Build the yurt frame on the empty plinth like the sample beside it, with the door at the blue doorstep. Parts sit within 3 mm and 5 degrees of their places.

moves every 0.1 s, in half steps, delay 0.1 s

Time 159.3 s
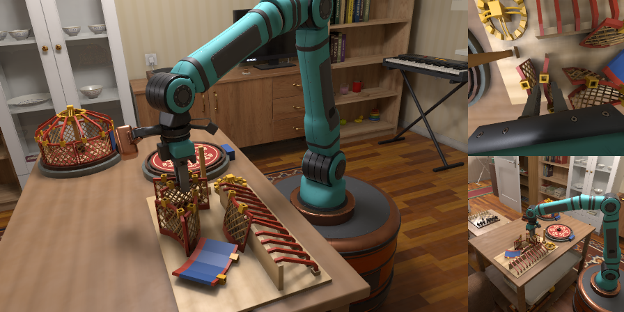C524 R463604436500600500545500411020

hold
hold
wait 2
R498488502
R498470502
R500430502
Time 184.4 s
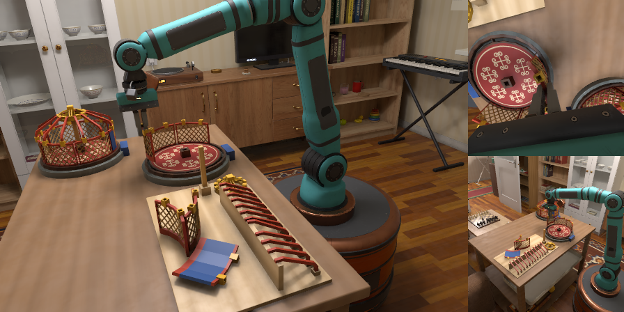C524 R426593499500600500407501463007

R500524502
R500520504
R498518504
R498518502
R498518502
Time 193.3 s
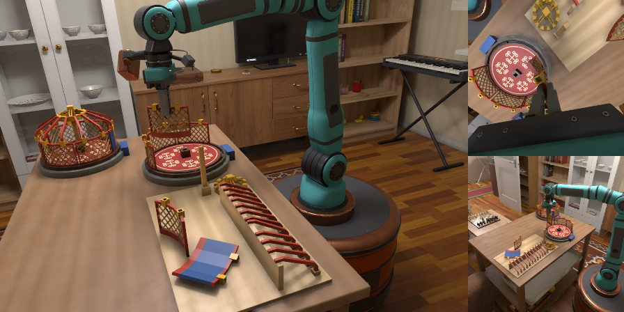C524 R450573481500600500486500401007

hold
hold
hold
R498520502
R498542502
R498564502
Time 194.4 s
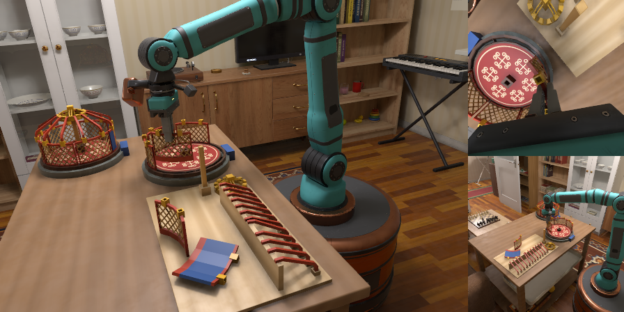C524 R449592481500600499486499401007

R500530502
R500524502
R500520502
R498518502
R498520502
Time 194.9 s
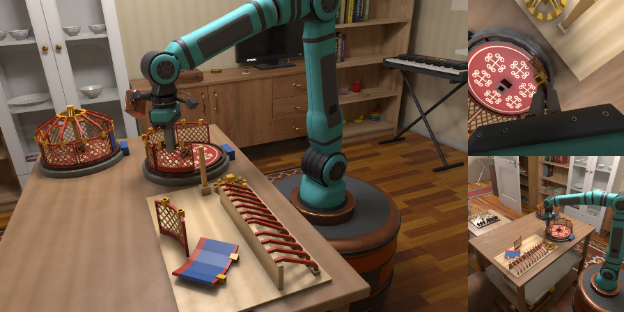C524 R449598480500600499486499401007

R498518504
R500514504
hold
R500502502
hold
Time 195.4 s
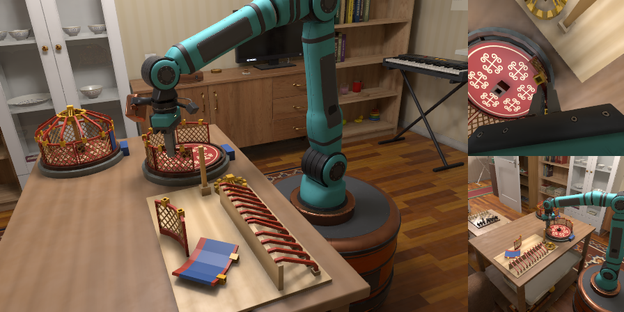C524 R449601481500600499486499401007

hold
R500502502500500500519
hold
hold
hold
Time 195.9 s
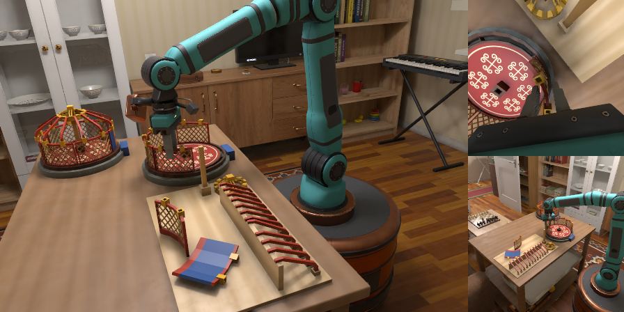C524 R449601480500600500486500401026

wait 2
R498484504
R498464504
R500438502
R500428496500502500500
R504442474500508500500
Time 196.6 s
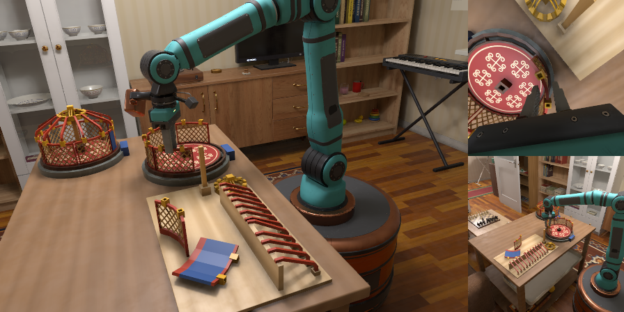C524 R449594480500600500486500401026

R510470445500518500500
R517492403500528500500
R523500369500538500500
R527502348500544498500
R529502340498546498500
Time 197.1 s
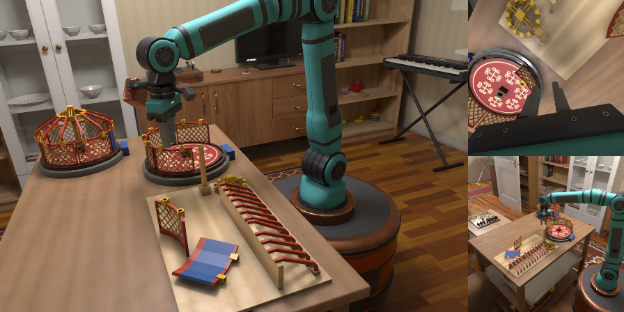C524 R453588461500600500467500406026

R530502336498546500500
R530502336498546500500
R530500338498546500500
R529502346498546500500
R525512371498538500500
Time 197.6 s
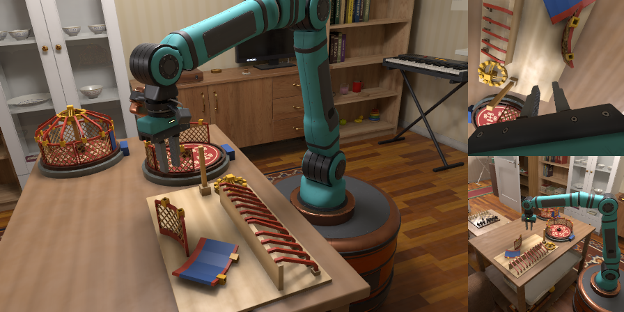C524 R460588424499600500436500423026

R519526405498528498500
R510538447498516498500
R502542478
R500532496
hold
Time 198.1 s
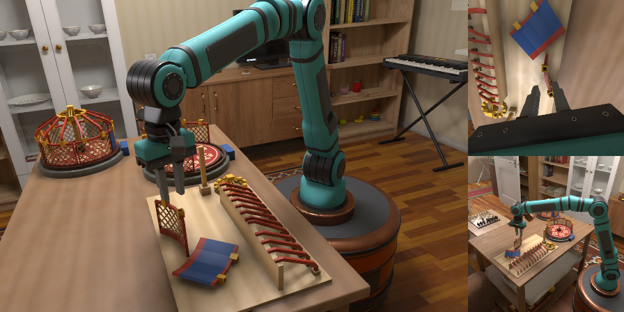C524 R463595408500600500424500435026

hold
hold
R498506504
R498514504
R498522502
R498528502
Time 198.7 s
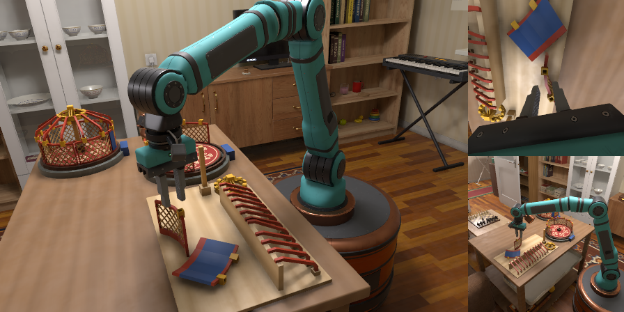C524 R463597408500600500424500435026

R498530502
R500530504
R500526504
R500520504
hold
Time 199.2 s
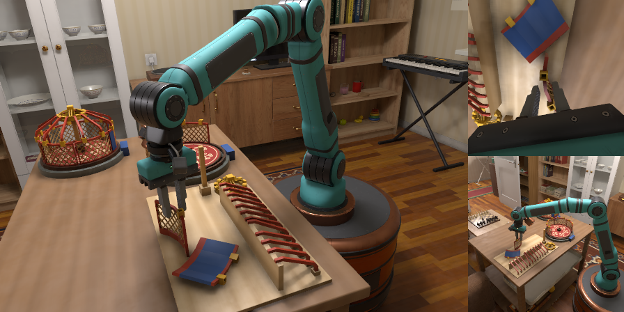C524 R463604408500600500424500435026

hold
hold
R500500502500500500474
hold
hold
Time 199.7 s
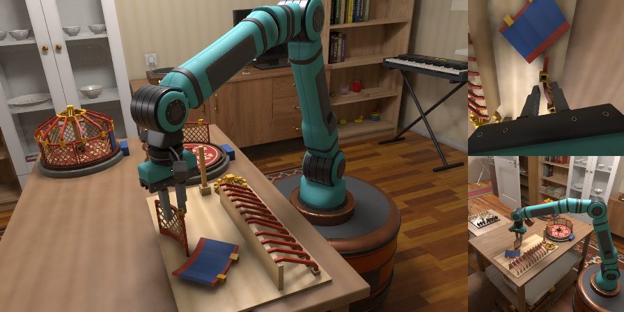C524 R463605408500600500424500435007

hold
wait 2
R498490502
R500472504
R501432512500504500500
R502394524500510500500
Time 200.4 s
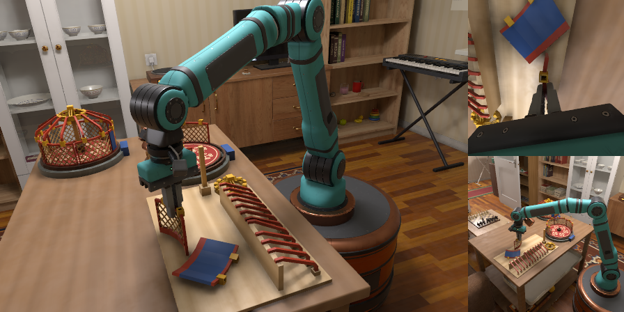C524 R463602408500600500424500435007

R507370547500520500500
R511366571500532500500
R515374597500544500500
R518390616500552500500
R521418634500560500500
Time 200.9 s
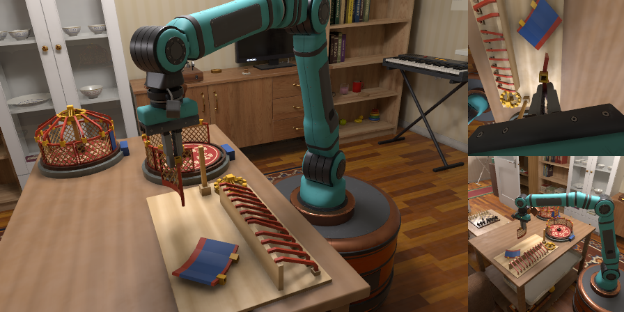C524 R465574422500600500411500454007

R524446648500566500500
R525472656500572498500
R527490660500574498500
R527500662500574498500
R526502664502574500500
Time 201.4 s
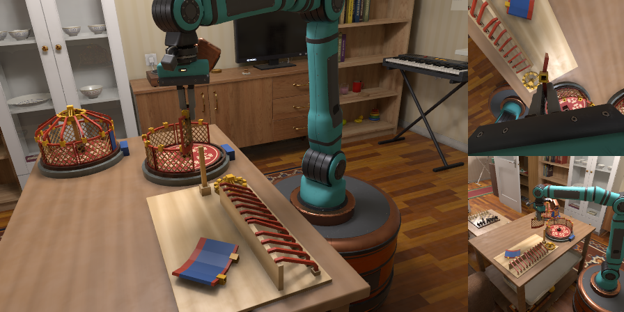C524 R471564455500600499400500507007

R527502662502574500500
R525506654502570500500
R519526626502558498500
R513548593502542498500
R504560552502524498500
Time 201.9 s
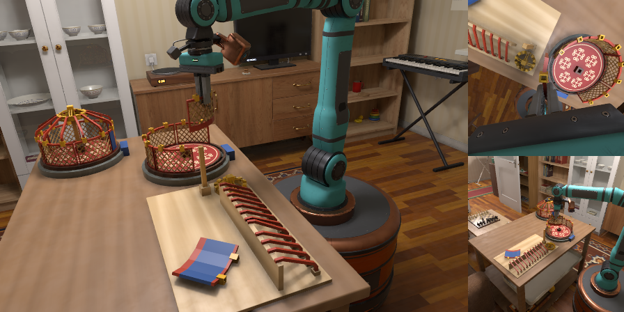C524 R477566487500600499417500556007

R502554524
R499534508500502500500
hold
hold
hold
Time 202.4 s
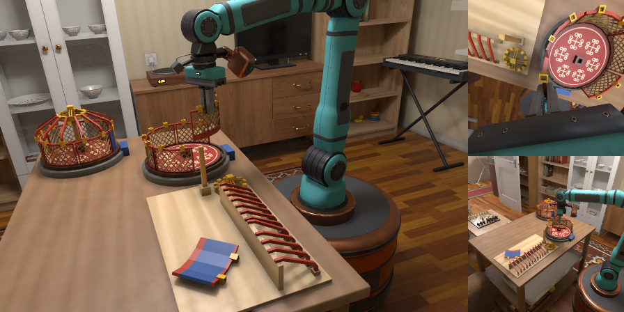C524 R477575492500600500421500562007

R498520504
R498540502500498500500
R498564502
R500574502
R500576504
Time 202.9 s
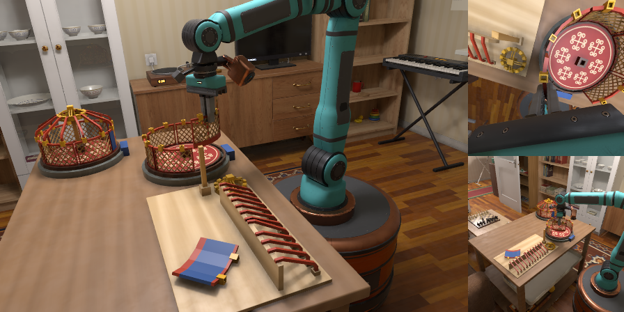C524 R477584492500600500421500561007

R500568504
R500556504
R498542502
R500532502
R498524502
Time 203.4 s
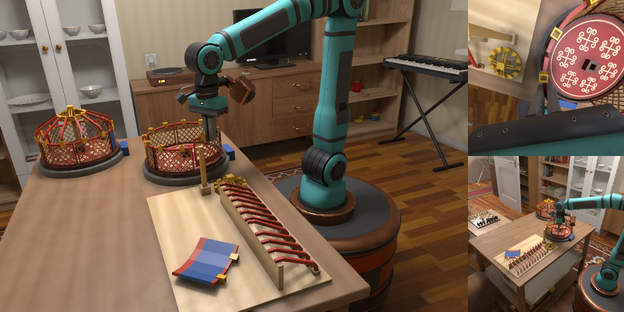C524 R477596492500600500421500561007

R500520504
R500518504
R500518504
R498518502
hold
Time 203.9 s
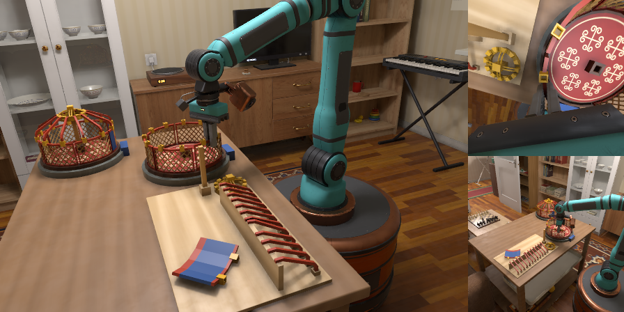C524 R477600492500600500421500561007

hold
hold
R500502504498500500519
hold
hold
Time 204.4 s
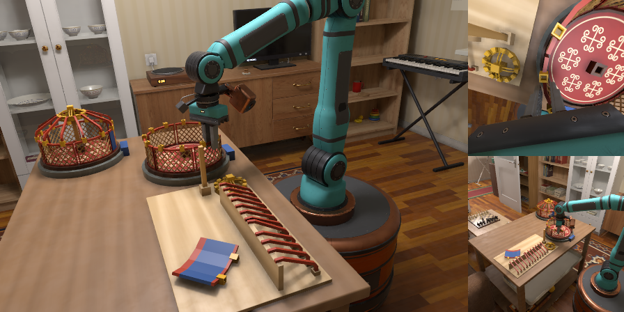C524 R477601492500600500421500561026

hold
hold
hold
R500486502
R500466502
